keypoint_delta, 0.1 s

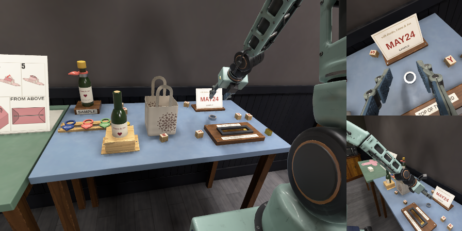R 236 285 774, -3 73 69, 100 3 2, 56. Camera 424, 4 46 89, 100 -8 0

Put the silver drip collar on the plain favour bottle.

R501529507504501501504499499
